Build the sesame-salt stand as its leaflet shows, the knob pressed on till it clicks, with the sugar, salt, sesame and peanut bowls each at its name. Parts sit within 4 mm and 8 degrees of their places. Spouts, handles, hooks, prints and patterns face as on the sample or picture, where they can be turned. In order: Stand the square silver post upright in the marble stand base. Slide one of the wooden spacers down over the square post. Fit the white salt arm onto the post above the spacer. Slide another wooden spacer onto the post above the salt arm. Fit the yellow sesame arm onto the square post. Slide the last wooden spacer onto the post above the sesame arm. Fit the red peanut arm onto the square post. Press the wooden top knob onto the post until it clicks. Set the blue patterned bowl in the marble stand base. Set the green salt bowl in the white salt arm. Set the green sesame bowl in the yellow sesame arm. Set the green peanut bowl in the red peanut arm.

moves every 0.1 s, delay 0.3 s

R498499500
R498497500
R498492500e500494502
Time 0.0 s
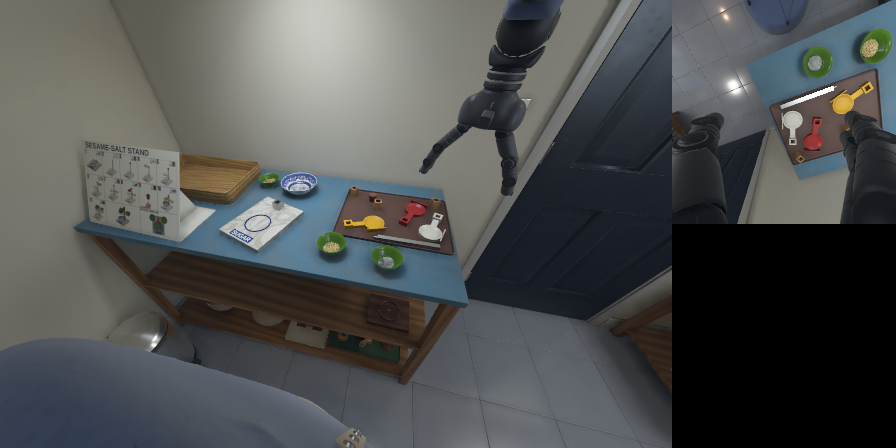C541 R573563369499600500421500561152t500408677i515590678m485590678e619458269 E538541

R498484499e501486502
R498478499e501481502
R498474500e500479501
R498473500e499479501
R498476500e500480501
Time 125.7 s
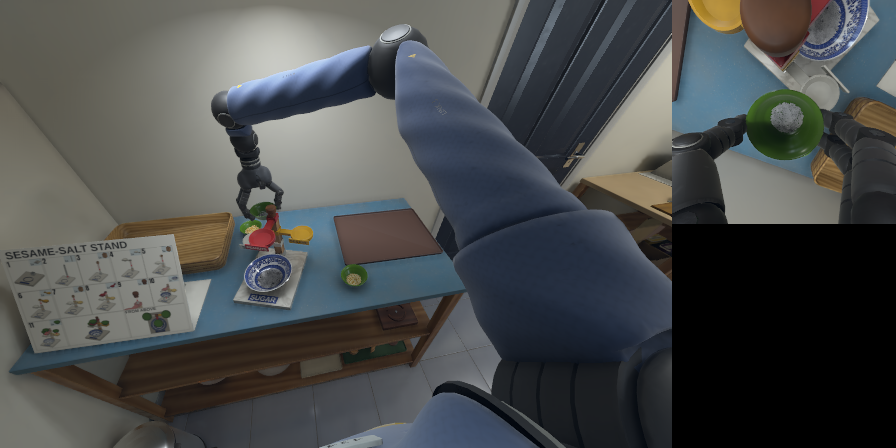C540 R427624418501600500414501449080t500445677i515548678m485548678e527509384 E478540

R493514488
R497511494
R499507497
R500503499
hold
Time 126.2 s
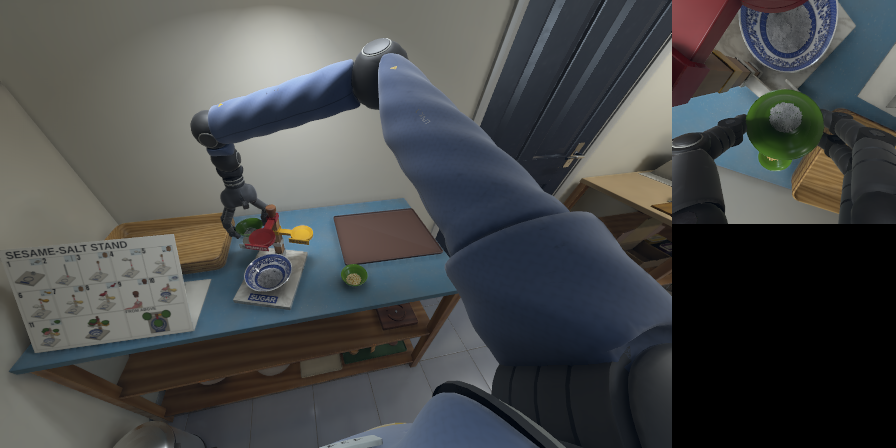C540 R418633405500600501414501449080t500445677i515548678m485548678e520514384 E478540

hold
hold
hold
R500501499
R500504499
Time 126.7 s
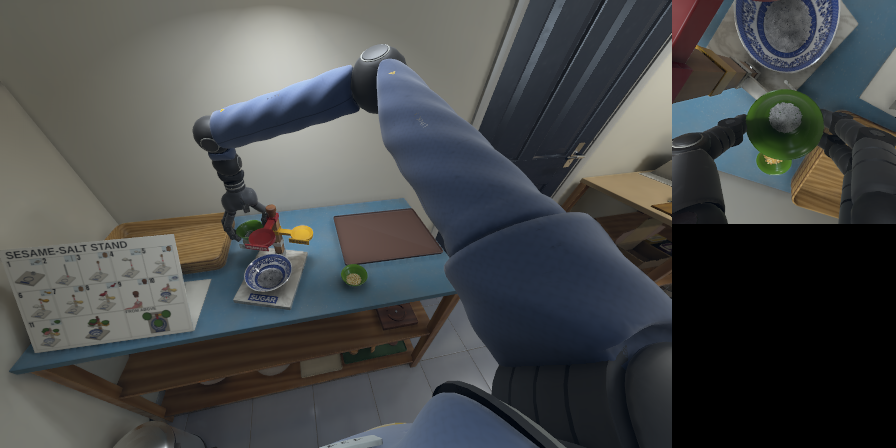C540 R418635404500600500414500449080t500445677i515548678m485548678e520515385 E478540

R500508500500500499500
R500510500
R499509500501500499500
R499505499501500499500
R498503498500500499500
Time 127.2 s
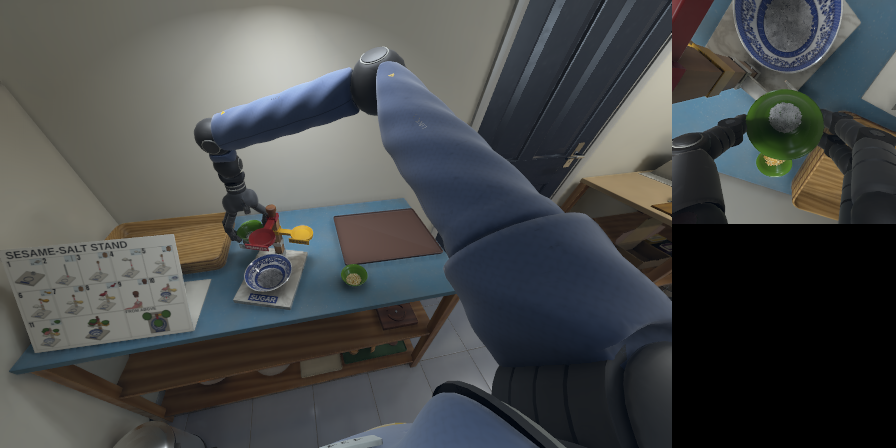C540 R418637405501600500414501449080t500445677i515548678m485548678e519517385 E478540

R498502498500500498500
hold
hold
hold
hold
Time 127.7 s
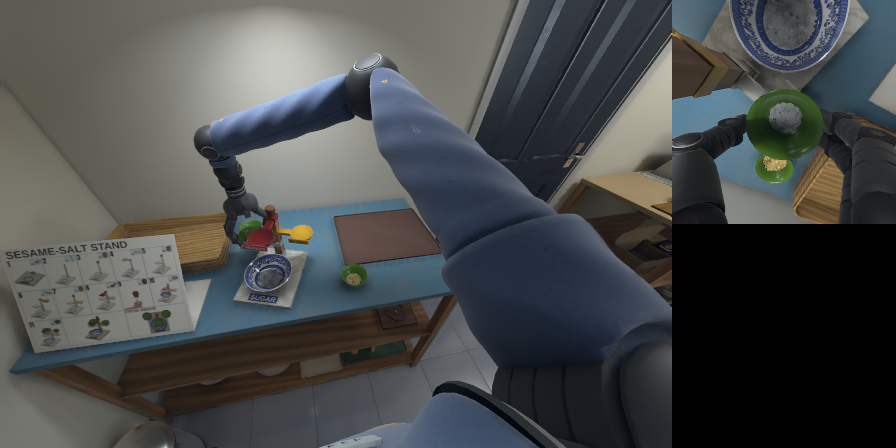C540 R417641405503600501414503449080t500445677i515548678m485548678e516519385 E478540

hold
hold
R499499499t500505500i500496500m500496500
R499499499500499500500t500501500i500500501m500499500
Rt500499500i500502500m500502500
Rt500497500i500502500m500503500
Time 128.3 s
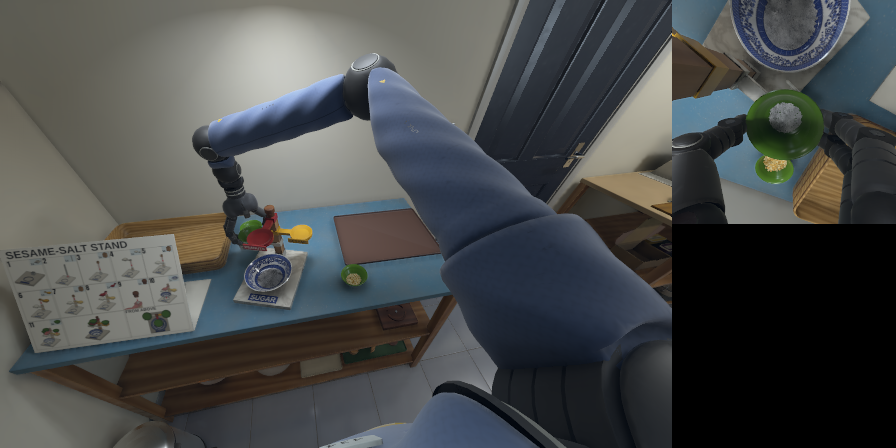C540 R417641405503600501414503449080t500445677i515548678m485548678e516519385 E478540

Rt500496500i500503500m500504500
Rt500492500i500510500m500510500
Rt500488500i500519499m500515500
R500498499500501500500t500493500i500517499
R500493499i500507500
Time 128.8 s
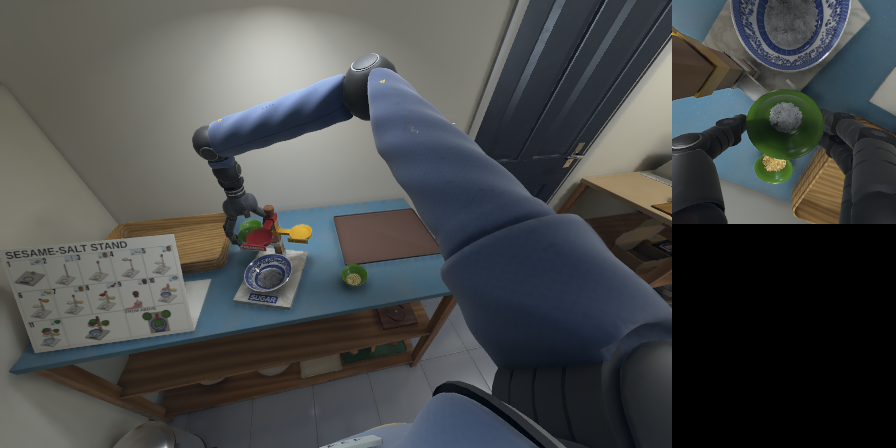C540 R417641405503600501415503448086t500442677i515551678m485551678e516519385 E478540

R500486498
R500477498i500498500e498483495
R501470498500499500500e498469490
R507463498499496501500e510468492
R516459497497494503500e528481500
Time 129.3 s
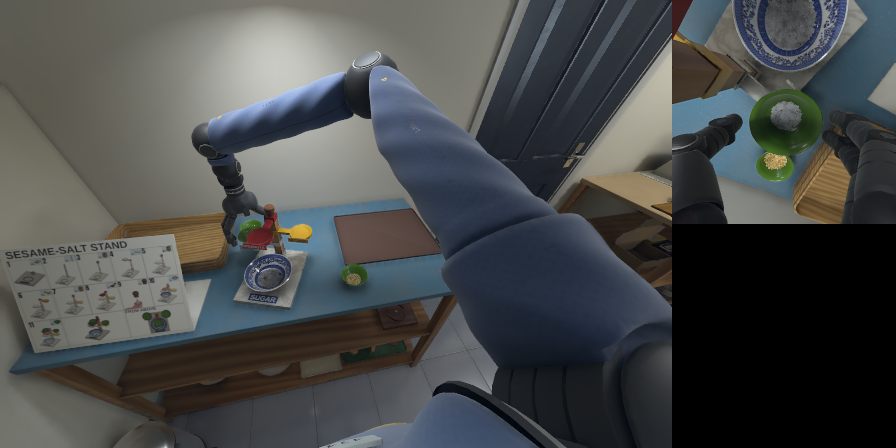C540 R418638405503600501414503449111t500433677i515568678m485565678e517518385 E478540

R530461498495490506500
R542466497493486509500
R551472492492486509500
R555477485493489508500
R556486478494493505500e571501497
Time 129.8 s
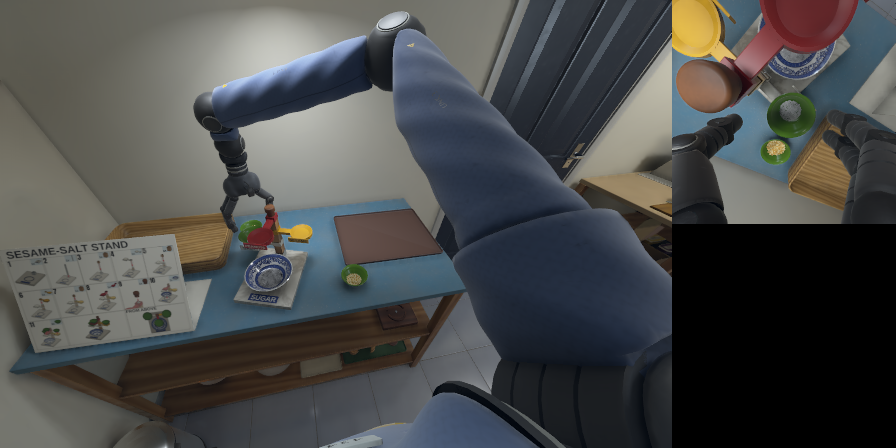C540 R425620405498600497420497441110t500433677i515566678m485565678e530504383 E478540

R556493474495498502500e564502494
R556505473e557508494
R555517475499500498500e551512495
R554527478501500497500e543515495
R552532480502500496500e539514494
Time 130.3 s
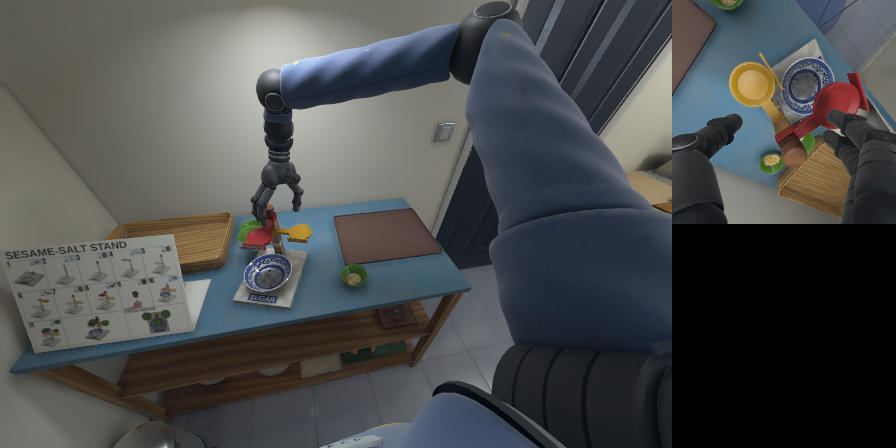C540 R453610396487598486432481429110t500433677i515566678m485565678e569501382 E478540

R549534481504500496500
R548535482505500495500
R547537482505500495500
R545539483504500496500
R541537485504500496500e525519495
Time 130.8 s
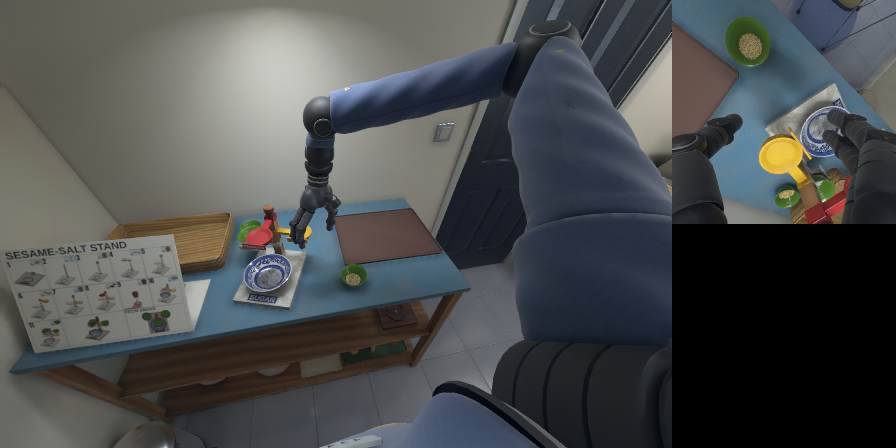C540 R482624385491599490431486429110t500433677i515566678m485565678e593508378 E478540

R536533487504500496500e520516496
R527528489504500497500e516515497
R520524491503500498500
R511518495
R504512498
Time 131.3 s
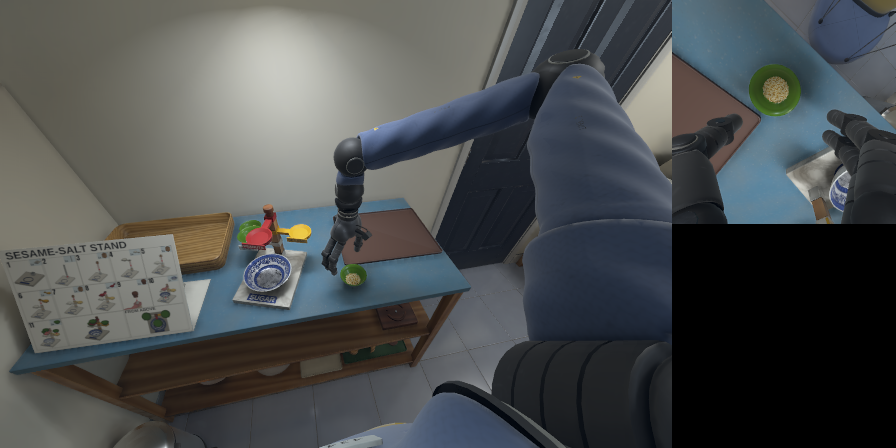C540 R506645378498600498430497428110t500433677i515566678m485565678e607518376 E478540

R501508498500500499500
R500503499
R499500499
hold
hold
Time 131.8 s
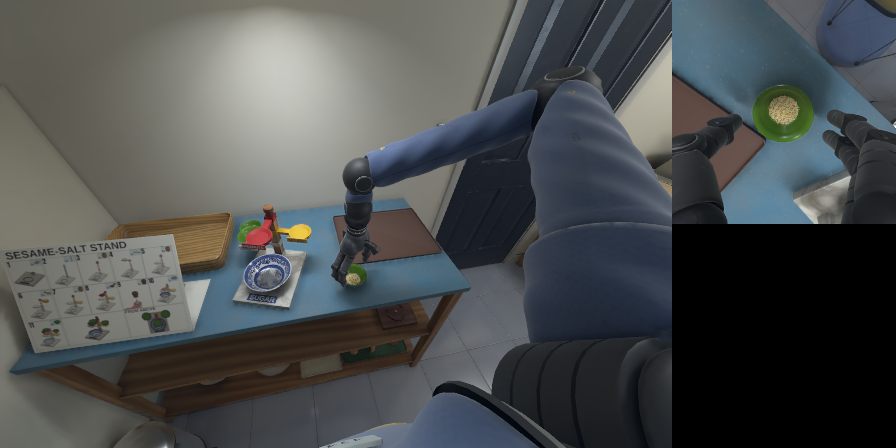C540 R512655376500600500430500428110t500433677i515566678m485565678e610524376 E478540

R499505499
R499511499501500499500
R499514498
R499514498501500499500
R499511499e496506503
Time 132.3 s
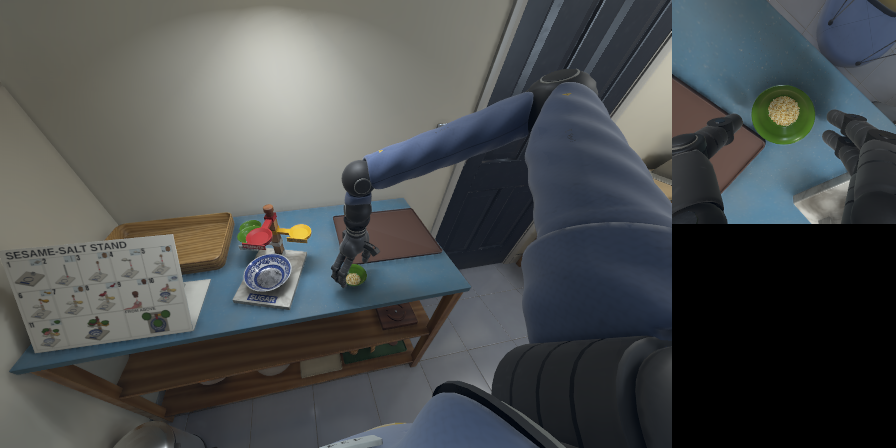C540 R512657376500600500430500428110t500433677i515566678m485565678e609524377 E478540

R499508498
R499504499
hold
R500498499
hold
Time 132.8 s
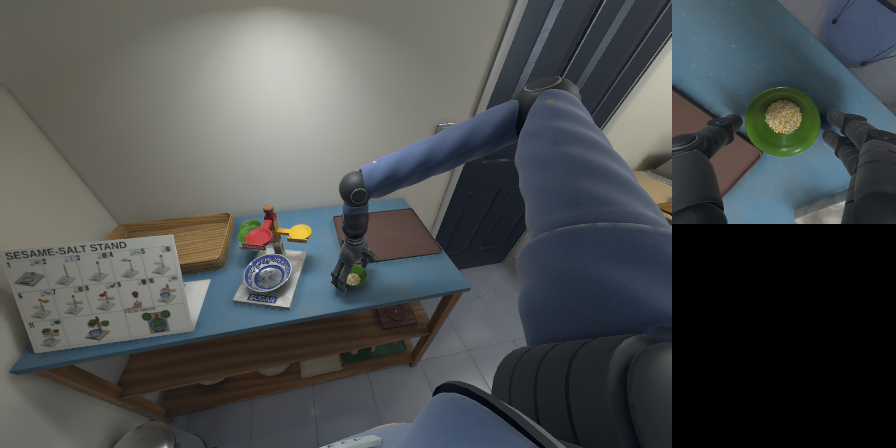C540 R512664375502600501430502428110t500433677i515566678m485565678e606528379 E478540

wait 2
Rt500508500i500491500m500491500
R499499499500499500500t500512500i500488500m500488500
Ri500488500m500488500
Rt500506500i500488500m500488500
Rt500504500i500488500m500488500
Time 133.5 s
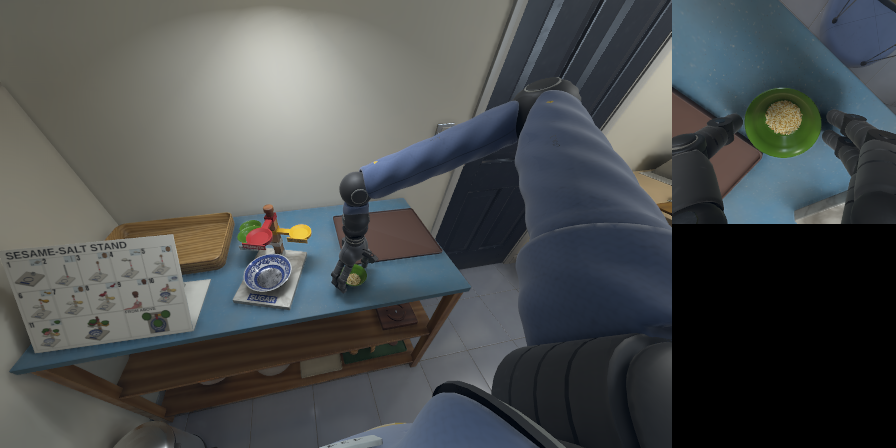C540 R512664376501600501430502428107t500435677i515564678m485564678e606528379 E478540

Rt500493500i500499500m500495500
Rt500498500i500499500m500499500
R500498499500501500500t500505500i500498500m500499500
R500494499t500509500i500494499m500495499
R499489499m500494499
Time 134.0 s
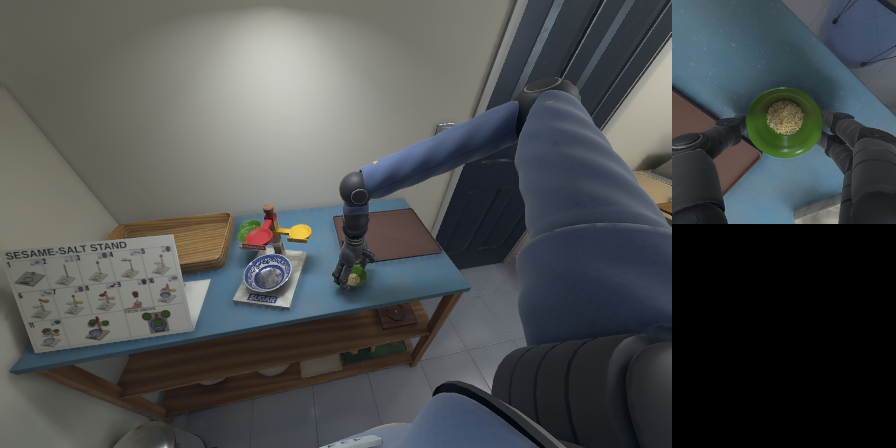C540 R512664376501600501431502428085t500441677i515550678m485548678e606528379 E478540

R496480500t500510499i500490499m500490499
R492472502
R484465506e491480499
R478460510t500510500e485475500
R473457513e484474500
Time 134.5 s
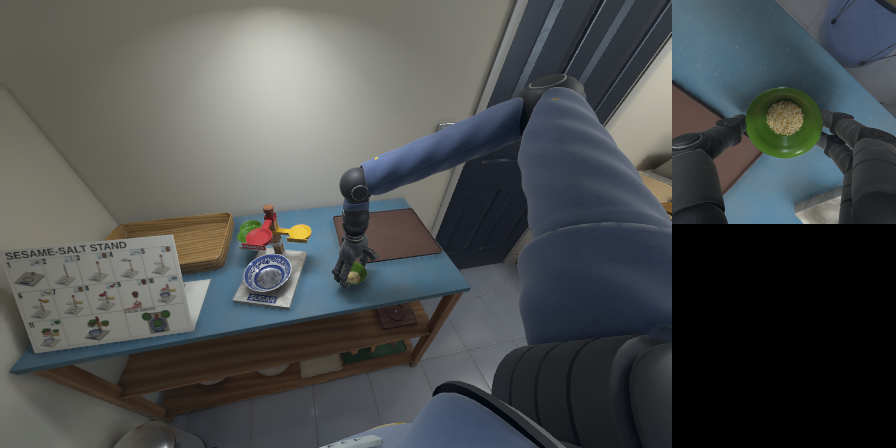C540 R511660376501600501430502428082t500443677i515548678m485547678e607526378 E478540

R471457514e481477501
R470457514e479477501
R469458515e478476500
R468459515
R465461515
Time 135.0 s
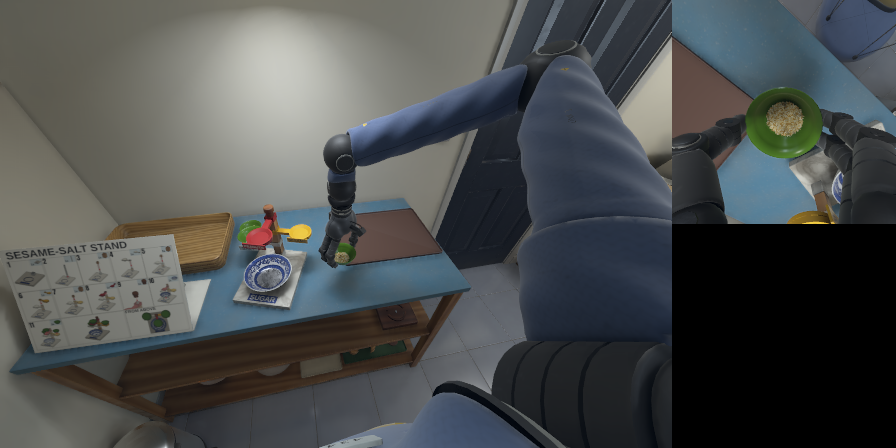C540 R500639382501600501430502428082t500443676i515548678m485547678e599513378 E478540

R462467516500500501500e470482502
R461473517e463470497
R463484515e462477499
R465494513e467494504
R473505510e476506507
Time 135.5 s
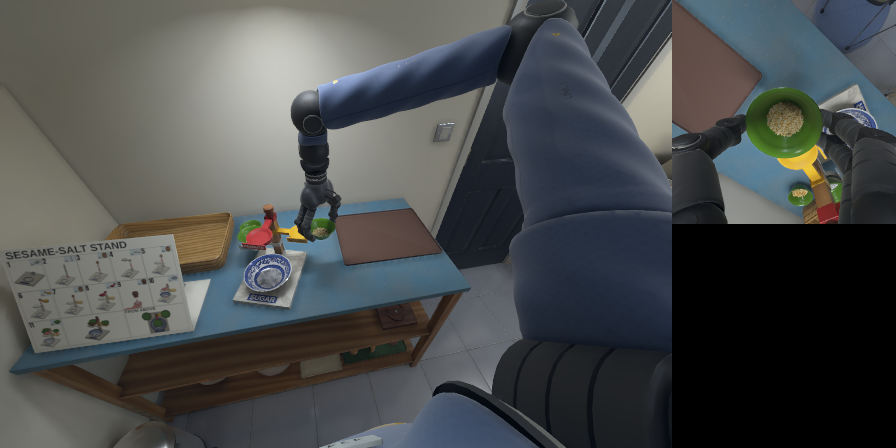C540 R482618391501600501430501428082t500443676i515548678m485547678e584500378 E478540

R482511507e484509507
R491511502e493509505
R497508499e499508504
R500505498e502506503
R500502498e502504502
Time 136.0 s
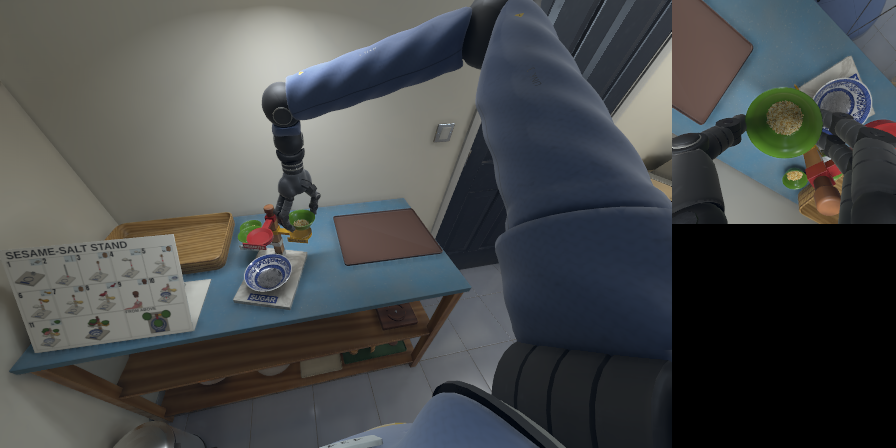C540 R466617398501600500430501428082t500443676i515548678m485547678e567495380 E478540

Re502503501
hold
hold
R498501499
R498503499
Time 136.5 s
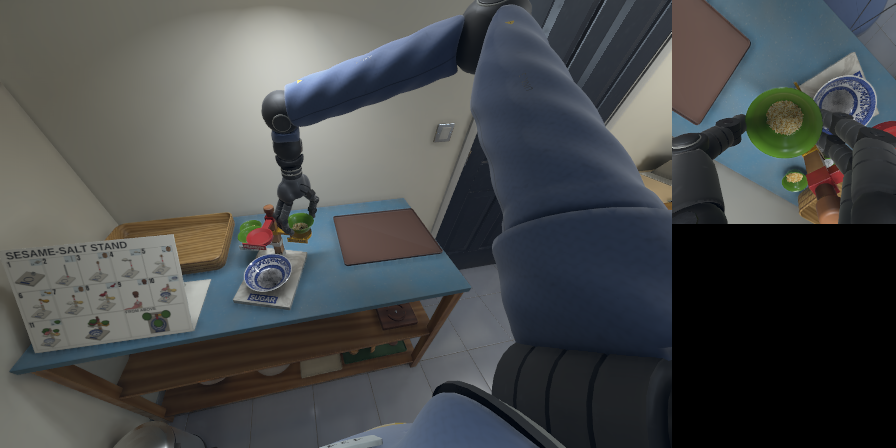C540 R465620398500600501430501428082t500443676i515548678m485547678e566497380 E478540

R498506499501500498500
R497507499
R497507499501500498500
R499505499
R502503498500500501500
R504502498500500503500
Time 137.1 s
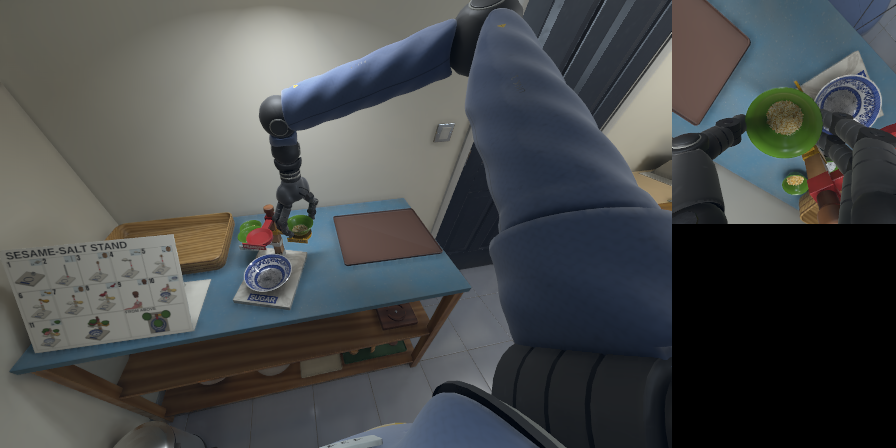C540 R464623399502600502430503428082t500443676i515548678m485547678e563498381 E478540

R504502498
R502501498501500502500
hold
hold
hold
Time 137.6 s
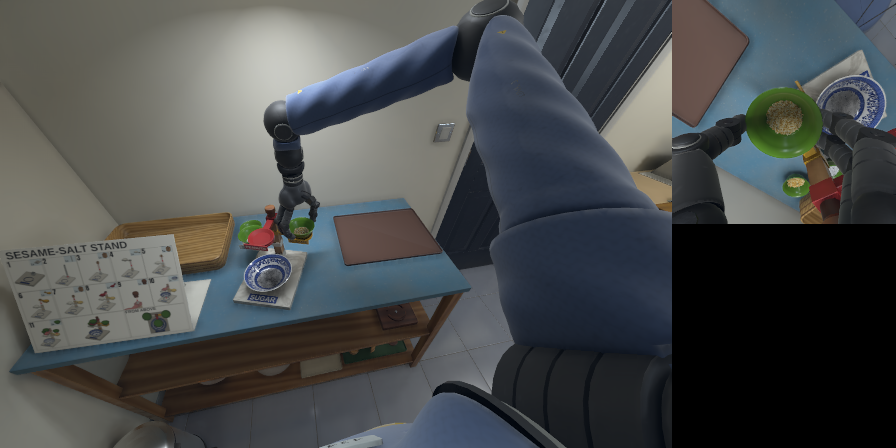C540 R466626399500600502430502428082t500443676i515548678m485547678e565500382 E478540

hold
Rt500508500i500493500m500493500
R500499498500499500500t500503500i500498500m500498500
Rt500499500i500501500m500501500
R499498499500500500500t500498500i500502500m500502500
R499498499t500497500i500503500m500503500
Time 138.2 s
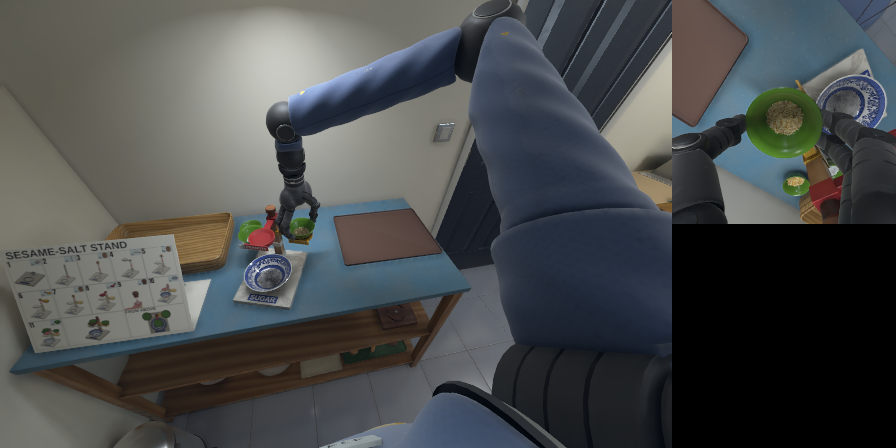C540 R466626399499600503430501428082t500443676i515548678m485547678e567500382 E478540

Rt500496500i500504500m500504500
Rt500489500i500517500m500516500
R500498498t500491500m500516500
R500493498t500496500i500511500
R499487499i500503500e500493497
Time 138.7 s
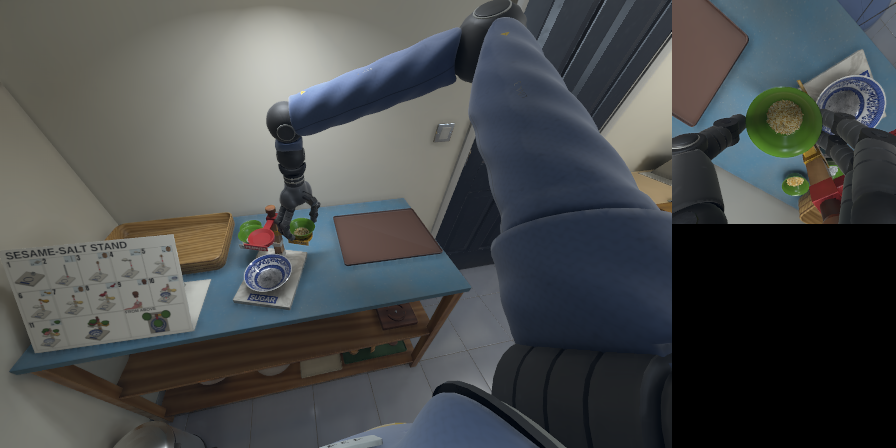C540 R466626399499600502431501428089t500439676i515551678m485550678e567500382 E478540

R498479499
R495473498499499500500t500501500
R487469498497497502500
R477469500495494503500
R464476504492491504500e479496501
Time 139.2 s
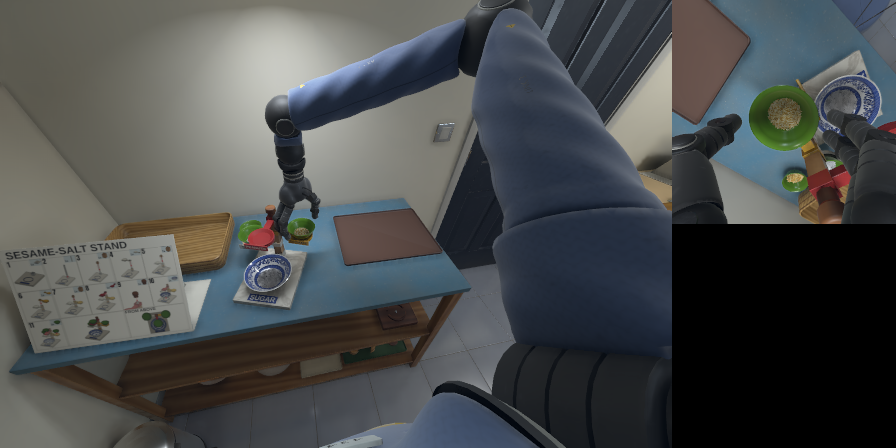C540 R466621399499600502431501428111t500432676i515566678m485566678e567497380 E478540

R452486510491490505500e467503505
R449501519494493504500e457511508
R451513527497496503500e452516508
R454520532
R458524533501500500500
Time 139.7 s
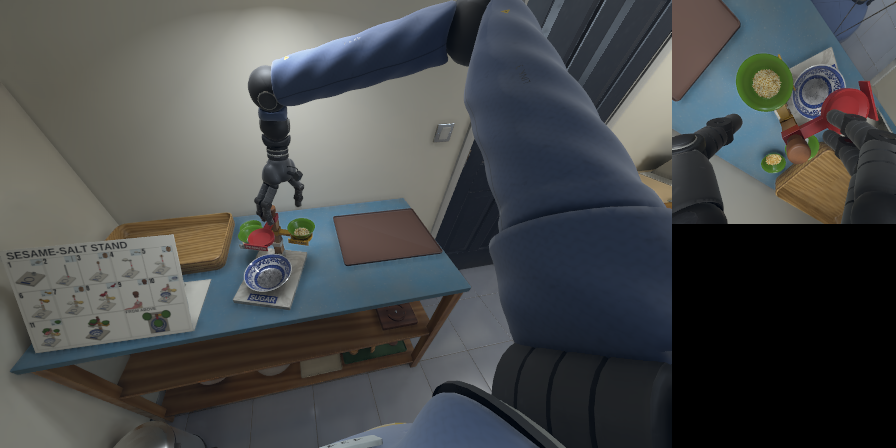C540 R450608401493599491441488420111t500433676i515566678m485566678e558494380 E478540

R460526534
R461528534503501499500
R462530534504500499500e441527497
R462532534505497499500e439530494
R464534532506492499500e438531490
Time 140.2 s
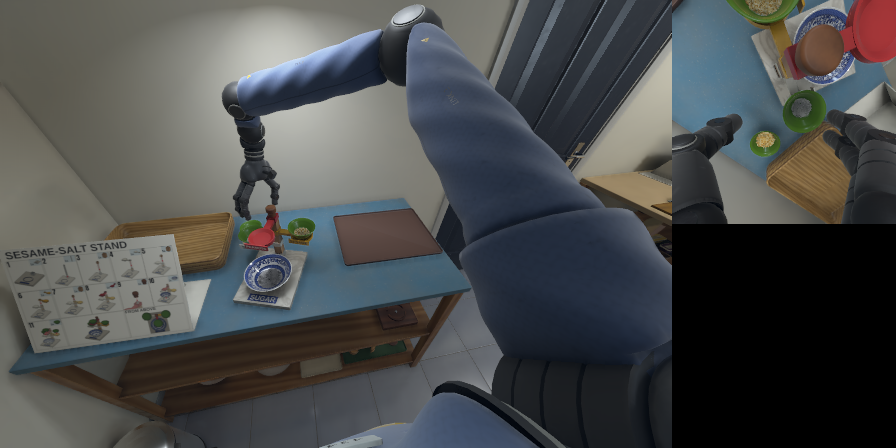C540 R426619418492599486444484419111t500433676i515566678m485566678e530503383 E478540

R467536528507487499500e441536489
R475535521508483498500e452542491
R482534514508481497500e463541492
R490531509507485498500e473533494
R494525506505490499500e483525496
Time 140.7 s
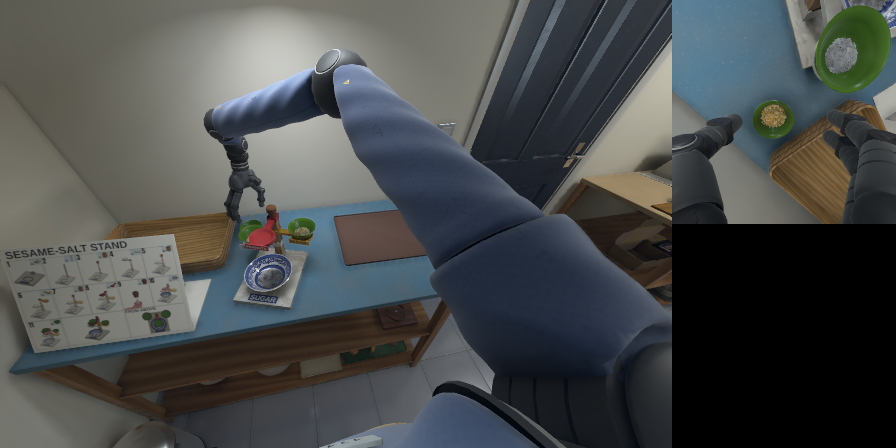C540 R406637436496600492453491412111t500433676i515566678m485566678e498519378 E478540

R498518502504495499500e489521498
R499512500e493518499
R500506499501500500500e494515499
R501502499e495512499
R500500498e495511499
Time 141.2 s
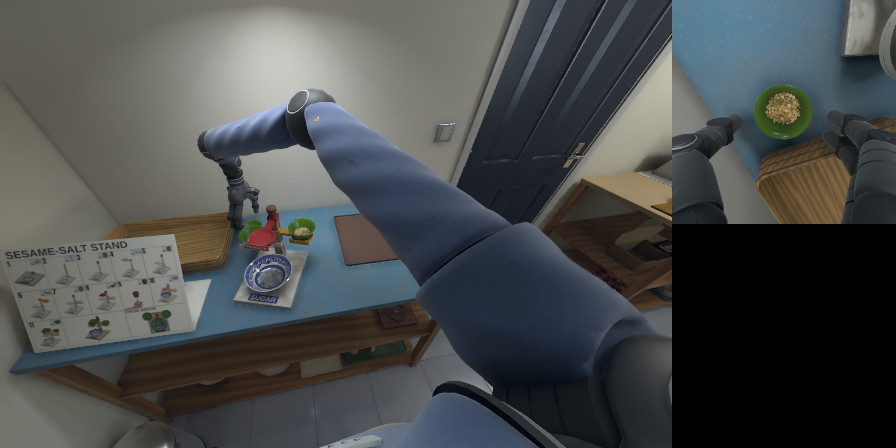C540 R400653442500600500475500403111t500433676i515566678m485566678e486533376 E478540

hold
hold
hold
hold
hold
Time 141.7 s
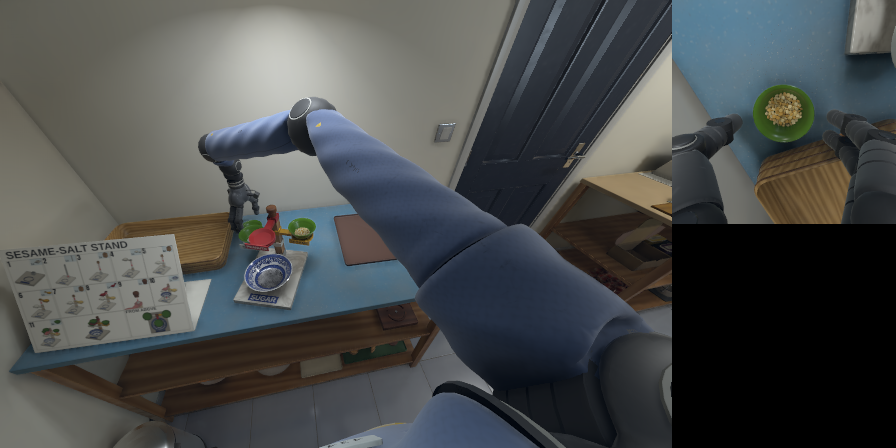C540 R400655442500600501475501403111t500433676i515566678m485566678e486536377 E478540

R500505499
R500511499499500500500
R500516498
R500515499
R500513498
R500509498
